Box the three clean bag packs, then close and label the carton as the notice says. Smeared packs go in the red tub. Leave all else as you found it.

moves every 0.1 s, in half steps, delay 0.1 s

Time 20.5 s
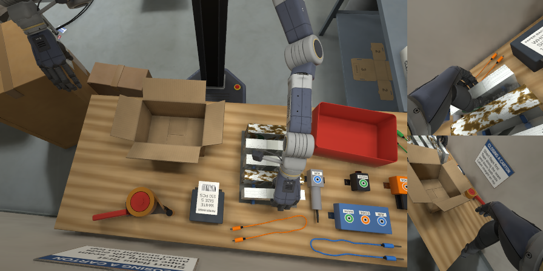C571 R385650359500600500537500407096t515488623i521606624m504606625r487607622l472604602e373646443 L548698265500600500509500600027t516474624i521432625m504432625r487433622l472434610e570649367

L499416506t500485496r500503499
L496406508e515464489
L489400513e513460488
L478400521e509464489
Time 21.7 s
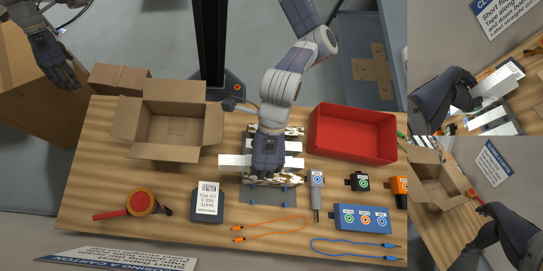C571 R385650359500600500537500407096t515488623i521606624m504606625r487607622l472604602e373646443 L523653285500600504510496599025t516474624i520433625m504433625r487434621l472435610e572636362

L422476569506500501500e471486487
L422484569506500501500
L420492570504500499500
L420496570504500499500
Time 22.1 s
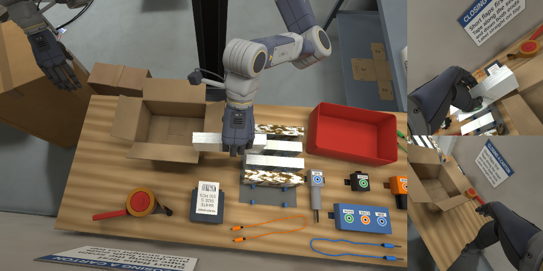C571 R385650359500600500537500407096t515488623i521606624m504606625r487607622l472604602e373646442 L506648300501600507509493599025t515473624i520433625m504433625r487434621l472435610e565634360

L422498569506500501500
L422500569506500501500
L422500569504500499500e443490492
L422506569504500499500
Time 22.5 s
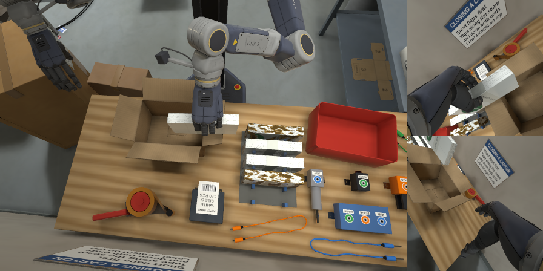C571 R385650359500600500537500407096t515488623i521606624m504606625r487607622l472604602e373646442 L488648315501599510509490599025t515473624i520433625m504433625r487434621l472435610e554635358

L423516568504500499500
L425528567506502501500
L430534563
L441534555503500500500
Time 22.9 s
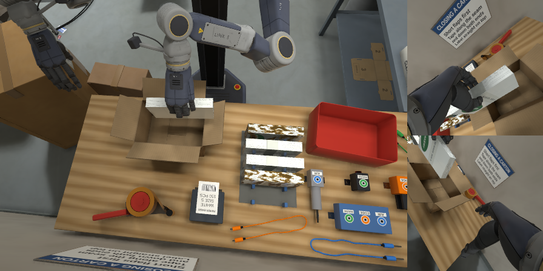C571 R385650359500600500537500407096t515488623i521606624m504606625r487607622l472604602e373646442 L470651330501599513509486599025t515473624i520433625m504433625r487434621l472435610e540635358

R504498502 L453528544503500500500e461506508
L470520530503500500500
L485508516
L496502508t498486496
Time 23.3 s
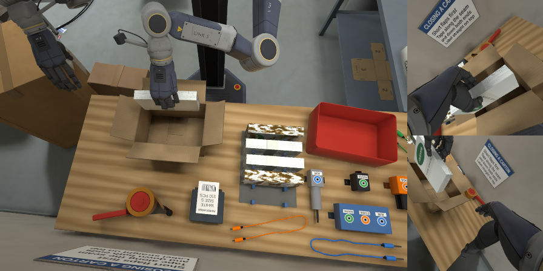C571 R385650359500600500537500407096t515488623i521606624m504606625r487607622l472604602e373646442 L459658339502599515509485598025t515473624i520433625m504433625r487434621l472435610e532638360

hold
hold
hold
hold
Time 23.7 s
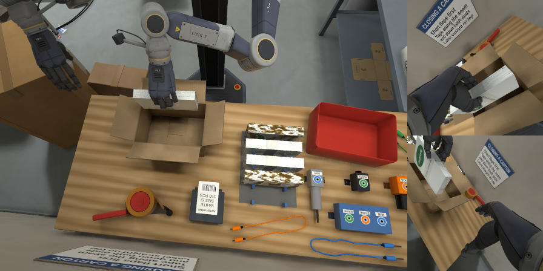C571 R385650359500600500537500407096t515488623i521606624m504606625r487607622l472604602e373646442 L458659340501599516509484598025t515473624i520433625m504433625r487433621l472435610e531638360

hold
L506496501
hold
hold
hold
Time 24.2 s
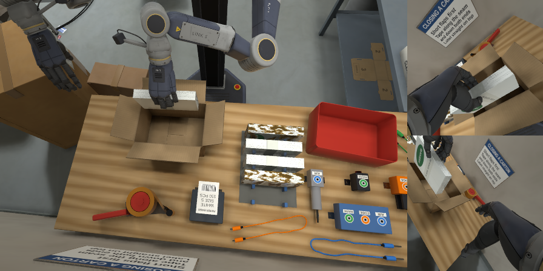C571 R385650359500600500537500407096t515488623i521606624m504606625r487607622l472604602e373646442 L459659340501599516509484598025t515473624i520433625m504433625r487433621l472435610e531638360

L501516502
L501538502
L501560502
L501576502
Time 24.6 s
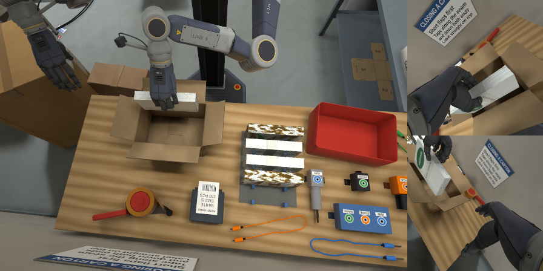C571 R385650359500600500537500407096t515488623i521606624m504606625r487607622l472604602e373646442 L458663340501599516510484598025t515473624i520433625m504433625r487433621l472435610e532640361

L501586502e516542515
L503590500e516540515
L504590502t500487497m500504498r501503499e516540518
L502586503e511536519
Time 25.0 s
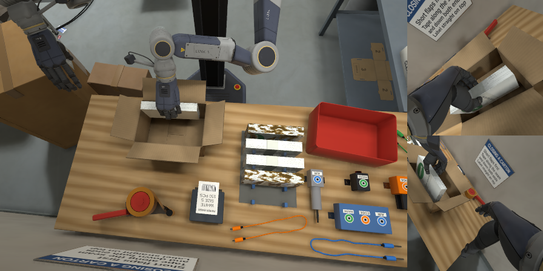C571 R385650359500600500537500407096t515488623i521606624m504606625r487607622l472604602e373646442 L458682339502599516509484598025t515473624i520433625m504433625r487433621l472435610e535650364

L501568502
L502548503
L504530502
L504516502
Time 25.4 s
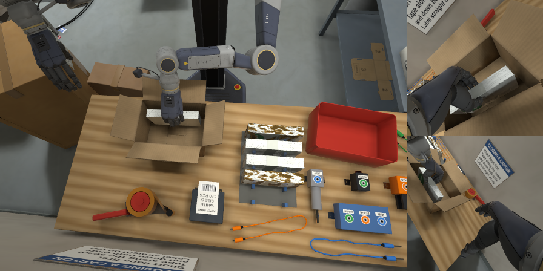C571 R385650359500600500537500407096t515488623i521606624m504606625r487607622l472604602e373646442 L458698340501599516510484598025t515474624i520434625m504433625r488434621l472435610e538657368

L501506502
hold
hold
hold
Lt500493498i500504499m500502499r500501500
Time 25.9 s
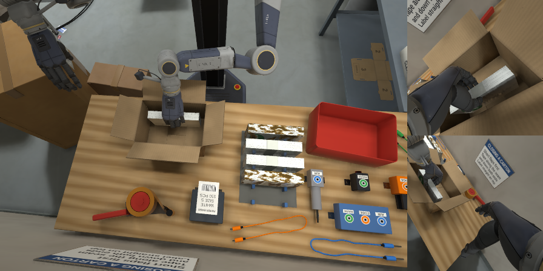C571 R385650359500600500537500407096t515488623i521606624m504606625r487607622l472604602e373646442 L458700339501599516509484598025t515474624i520434625m504433625r488434621l472435610e538658368

Lt501500500i500501500m500501500r500501500
Lt500501500i500498500m500498500r500498500l500498500
Lt500502500i500497500m500497500r500497500l500497500
Lt500503500i500496500m500496500r500495500l500495500
Lt500507500i500492500m500492500r500491500l500489500
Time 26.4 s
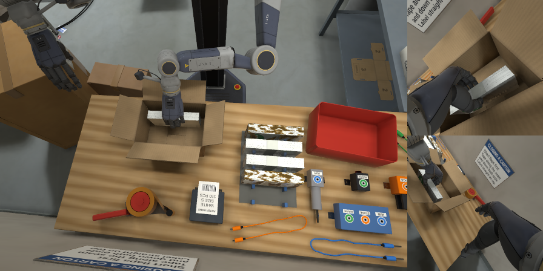C571 R385650359500600500537500407096t515488623i521606624m504606625r487607622l472604602e373646442 L458700340501599516509484598031t515477624i520431625m504431625r488431621l472433610e538658368

Lt500510500i500490500m500490500r500489500l501487500
Li500492500m500492500r500491500l501489499
Ll500493499
Lm500498500
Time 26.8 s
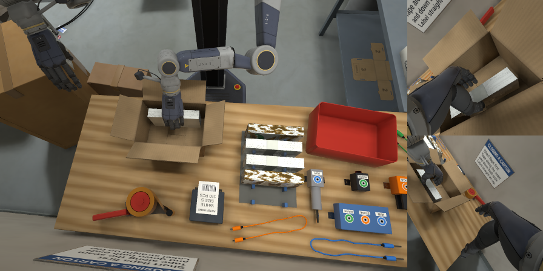C571 R385650359500600500537500407096t515488623i521606624m504606625r487607622l472604602e373646442 L458700339501599516509484598052t515487624i520420625m504420625r488419621l473418609e538658368

Li500499500
hold
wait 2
L503486500t500499500
L503466498
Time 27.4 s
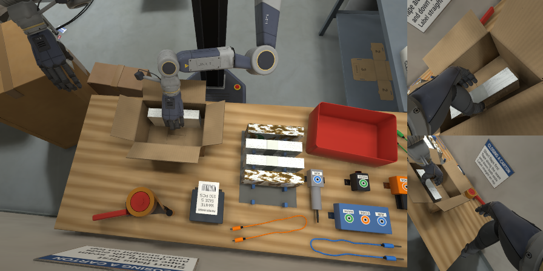C571 R385650359500600500537500407096t515488623i521606624m504606625r487607622l472604602e373646442 L458700339501599516509484598053t515488624i521420625m504419625r488419621l472417609e538658368

L504444495
L507426493e495464479
L528424480
L560438464497500500500
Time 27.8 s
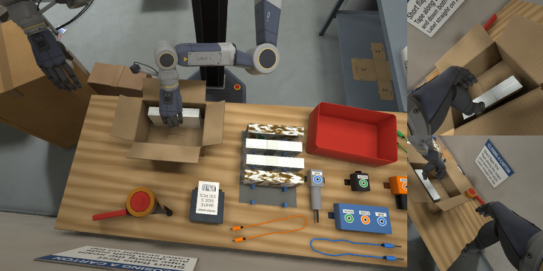C571 R385650359500600500537500407096t515488623i521606624m504606625r487607622l472604602e373646442 L459687337501599515510485598052t515487624i521420625m504419625r488419621l472417609e537653365

L584456452496500501500
L592466446496500501500
L592470446496500501500e570492498
L590472447496500501500e569488499
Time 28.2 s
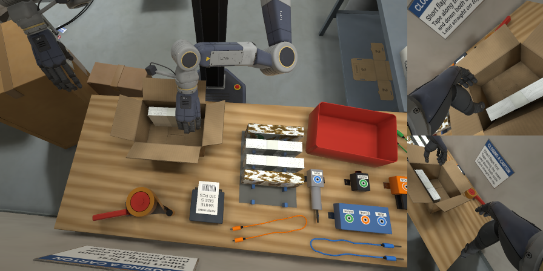C571 R386650359500600500537500407096t515488623i521606624m504606625r487607622l472604602e373646442 L479677325501599512510488599052t515487624i521420625m504419625r488419621l472417609e553650363

L590476447494500499500
L590480444
L592490446496500501500
L592500446496500501500e557502521
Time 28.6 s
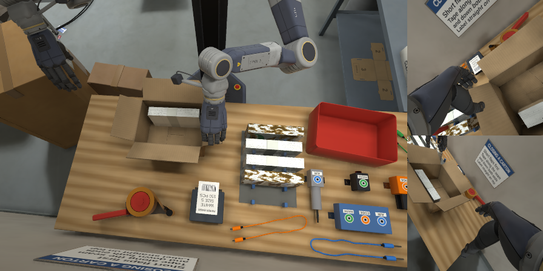C571 R385650359500600500537500407096t515488623i521606624m504606625r487607622l472604602e373646442 L499673312501600509510491599052t515487624i521420625m504419625r488419621l472417609e567650366

L592512446496500501500e554504523
L592520446496500501500e548508525
L590526447496500501500e540510525
L590528447494500499500
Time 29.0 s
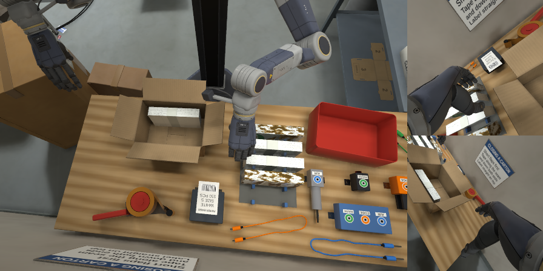C571 R385650359500600500537500407096t515488623i521606624m504606625r487607622l472604602e373646442 L519677300500600506510494599052t515487624i521420625m504419625r488419621l472417609e578651371

L590530447494500499500
L588530448494500502500
L587530447494500502500
L587532447494500499500e516496508
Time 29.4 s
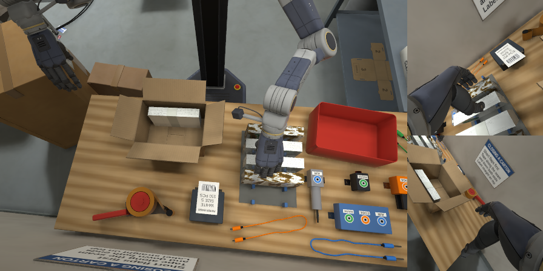C571 R385650359500600500537500407096t515488623i521606624m504606625r487607622l472604602e373646442 L536683289500600503510497599052t515487624i521420625m504419625r488419621l472417609e582653375

L573534457
L550538474496500501500
L525534487
L510522497
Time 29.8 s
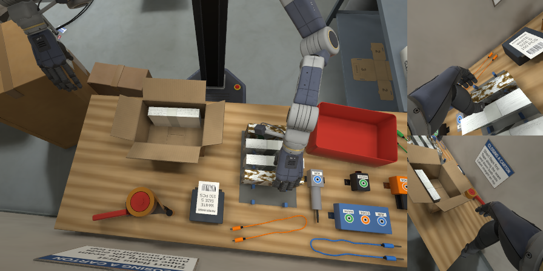C571 R385650359500600500537500407096t515488623i521606624m504606625r487607622l472604602e373646442 L549691280500600500511500599052t515487624i521420625m504419625r488419621l472417609e584653377

L501512502
hold
hold
hold
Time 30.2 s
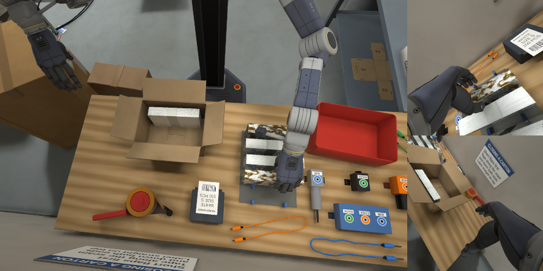C571 R385650359500600500537500407096t515488623i521606624m504606625r487607622l472604602e373646442 L550694280500600500510500599052t515487624i521420625m504419625r488419621l472417609e584654377

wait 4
L498512501500498500500t500495500i500505500m500504500r500505500l500506500
L497526502500496500500
L498528504t500495500i500505500m500504500r500505500l500506500
L500524503500498500500t500496500i501504500m500504500r500505500l500506500
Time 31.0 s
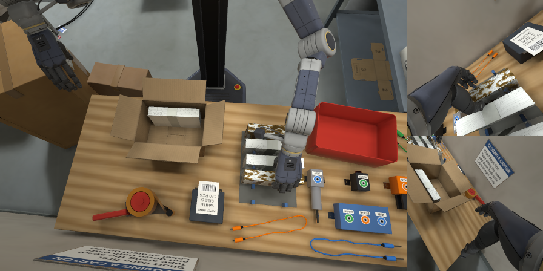C571 R385650359500600500537500407096t515488623i521606624m504606625r487607622l472604602e373646442 L549696280500600500509500600045t515484624i520423625m504422625r488422621l472421609e583656378

L501520502t500497500i501504500m500504500r500505500l500506500
L502512503t500497500i500504500m500504500r500505500l500506500
L502506503t500496500i500504500m500504500r500505500l500505500
Li500504500m500504500r500505500l500505500
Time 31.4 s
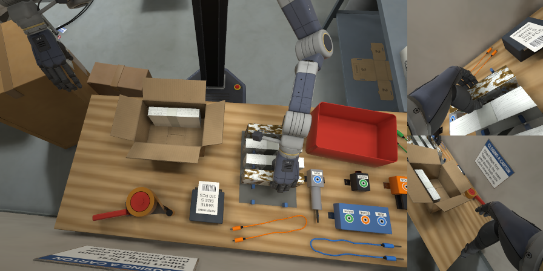C571 R385650359500600500537500407096t515488623i521606624m504606625r487607622l472604602e373646442 L549701280500600500508500600035t515478624i521429625m504428625r488429621l472429609e582657378

Lt500501500i500499500m500504500r500499500l500505500
Lt500499500i499500500m500499500r500501500l501500500
Lt500492498i500503499m500499500
L501496502t501485497i500507499m500502500l500498500
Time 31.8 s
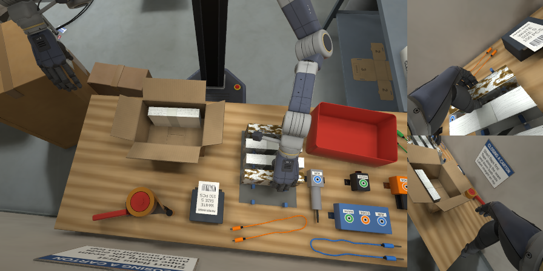C571 R385650359500600500537500407096t515488623i521606624m504606625r487607622l472604602e373646442 L549701280500600500508500600034t515478624i521429625m504430625r488429622l472434609e582657378

L501478502t501483496i500509498m500505499r500503499
L501456502e509480491
L502434503i500510498m501506498r500504499l500501500e513470488
L502418503i500510498l500502500
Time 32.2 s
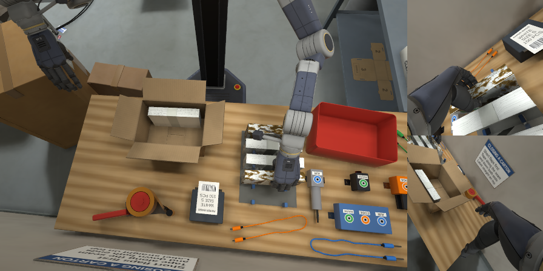C571 R385650359500600500537500407096t515488623i521606624m504606625r487607622l472604602e373646442 L549695280500600500508500600028t516473624i521430625m504430625r487431621l472432609e584654377

L501404502t500486497
L505398504m500504499
L521402512500502500500
L545416522500504500500e532464504
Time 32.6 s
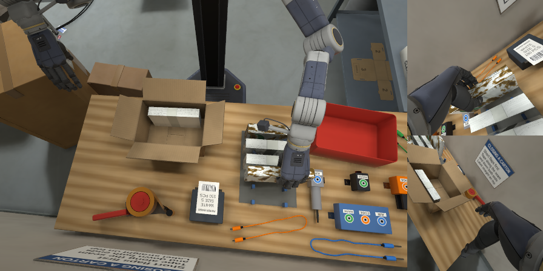C571 R385650359500600500537500407096t515488623i521606624m504606625r487607622l472604602e373646442 L550675280500600500508500600026t516473624i521432625m504432625r487432621l472434609e587646374

L572446532500504500500e544480523
L593476539500506500500e545500539
L599492542500506500500t500485496i499510498m500505499l500501500e544510547
L598498543500506500500e540510548
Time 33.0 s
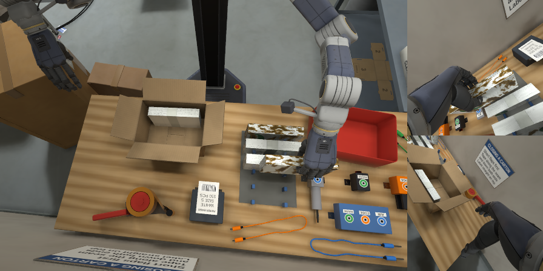C571 R385650359500600500537500407096t515488623i521606624m504606625r487607622l472604602e373646442 L564665286500600500512500599025t516472624i521432625m504432625r487432621l472434609e594644379

L598498543500506500500e535510549
L597498541500506500500e532504544
L595498542500506500500
L596498544502506499500
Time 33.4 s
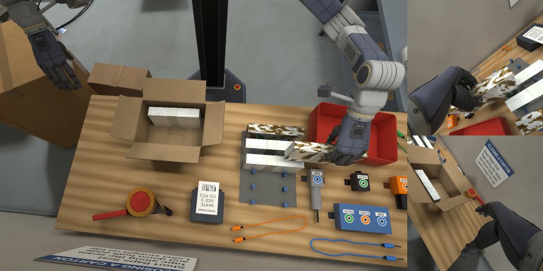C571 R386650359500600500537500407096t515488623i521606624m504606625r487607622l472604602e373646442 L588665296500600499517501599025t515472624i521432625m504432625r487432621l472435609e604647393

L598500543502506499500
L597502541500506500500
L594510541500506500500
L587516538500506500500e514496527
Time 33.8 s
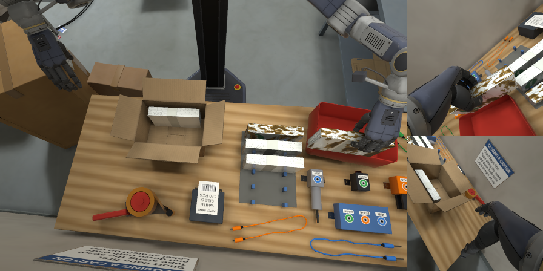C571 R386650359500600500537500407096t515488623i521606624m504606625r487607622l472604602e373646442 L609666305500600500521500598025t515472624i521432625m504432625r487432621l472435609e608647400

L573522533500504500500e512496521
L556522526500502500500e508498514
L535516517500502500500
L520508510
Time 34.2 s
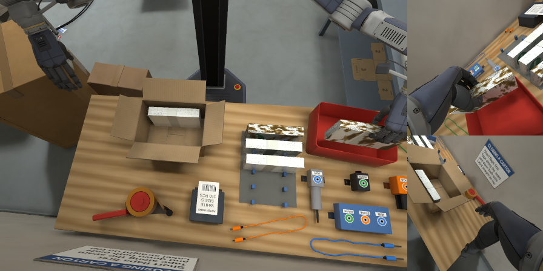C571 R386650359500600500537500407096t515488623i521606624m504606625r487607622l472604602e373646442 L623671311500600500524500597025t515472624i521433625m504432625r487432621l472435609e610647404

L506502505
hold
hold
hold
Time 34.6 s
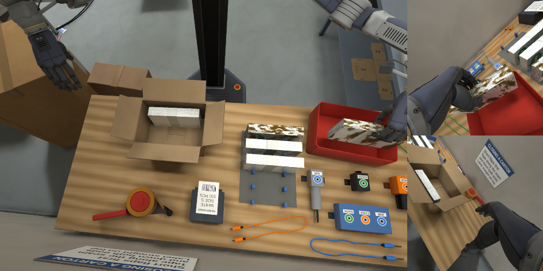C571 R386650359500600500537500407096t515488623i521606624m504606625r487607622l472604602e373646442 L626672312500600500525500597025t515472624i521433625m504432625r487432621l472435609e610647404

hold
hold
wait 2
L500514503
L504534505
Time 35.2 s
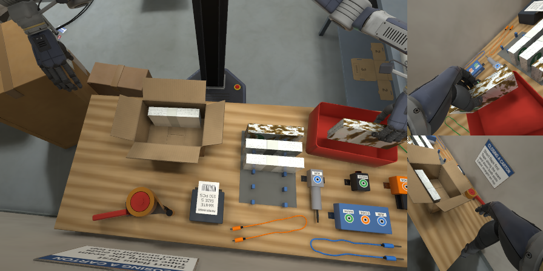C571 R386650359500600500537500407096t515488623i521606624m504606625r487607622l472604602e373646442 L626672312500600500525500597025t515472624i521433625m504432625r487432621l472435609e610647404

L507556507
L509572506
L505580504
L500578503
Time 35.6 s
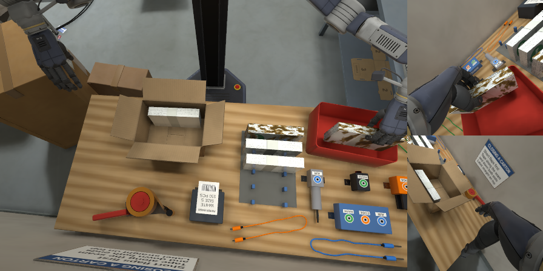C571 R386650359500600500537500407096t515488623i521606624m504606625r487607622l472604602e373646442 L627684312500600500525500597025t515472624i521433625m504432625r487432621l472435609e608652405

L500562503e488520504
L500544503e494510502
L500526503
L498516501
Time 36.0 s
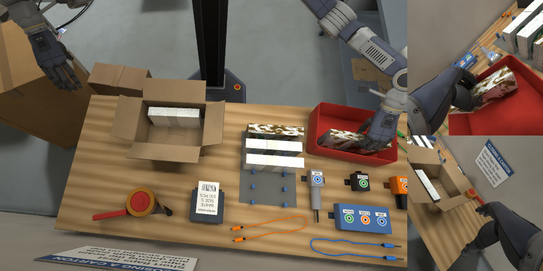C571 R386650359500600500537500407096t515488623i521606624m504606625r487607622l472604602e373646442 L627699312500600500525500597025t515472624i521433625m504432625r487432621l472435609e605657406

hold
L500500503m500505498l500501500
hold
hold
Lt500493498i500505499m500503499r500501500
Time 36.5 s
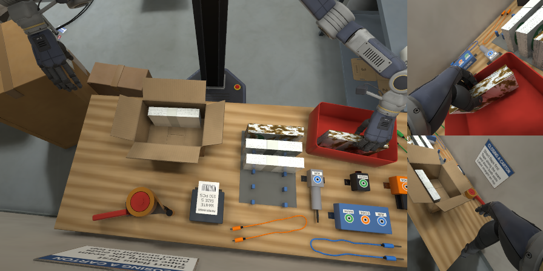C571 R386650359500600500537500407096t515488623i521606624m504606625r487607622l472604602e373646442 L627701312500600500525500597025t515473624i521433625m504432625r487432621l472435609e604658406

Lt501500500i500499500m500500501r500499500l500499500
Lt500501500i500498500m500498500r500498500l500498500
Lt500502500i500497500m500497500r500497500l500496500
Lt500503500i500497500m500496500r500496500l500495500
Lt500508500i500493500m500492500r500492500l500488500
Lt500512500i500490500m500489500r500490500l501487500
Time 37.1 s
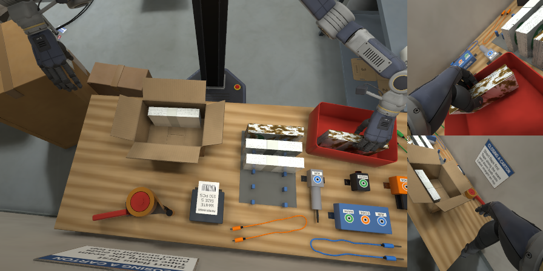C571 R386650359500600500537500407096t515488623i521606624m504606625r487607622l472604602e373646442 L627701312500600500525500597032t515476624i521429625m504429625r487429621l472432609e604658406

Lm500493500l501491500
Lt500505500i500496500l500494500
Ll500497500
hold
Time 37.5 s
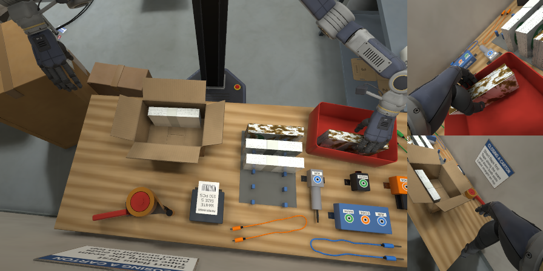C571 R386650359500600500537500407096t515488623i521606624m504606625r487607622l472604602e373646442 L627701312500600500525500597052t515487624i521419626m504419625r487419621l472418609e604658406

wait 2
L500496503
L500486503
L500468503
L483458497500498500500
L453460490
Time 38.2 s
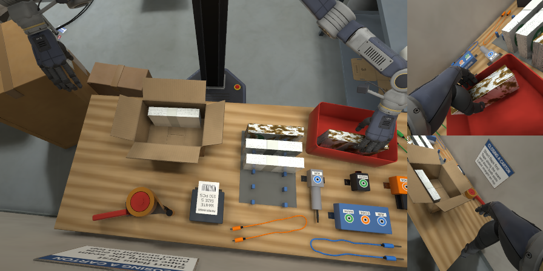C571 R386650359500600500537500407096t515488623i521606624m504606625r487607622l472604602e373646442 L627698313500600500525500597052t515487624i521419626m504419625r487419621l473417609e605657406

L427470484500496500500
L410482479500494500500e488514497
L402490477500496500500e485514493
L399494477500496500500e482516486
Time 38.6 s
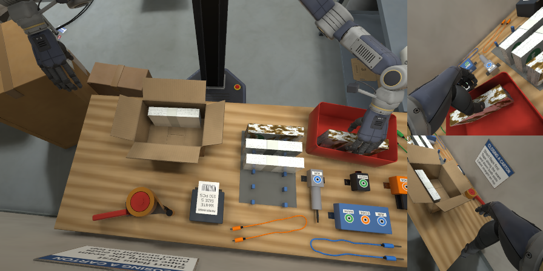C571 R386650359500600500537500407096t515488623i521606624m504606625r487607622l472604602e373646442 L610691308500600500521500598052t515487624i521419626m504419625r487419621l473417609e602660406

L399494477500494500500e481514481
L400494478500494500500e481510477
L400492478498494501500e479506471
L400494478
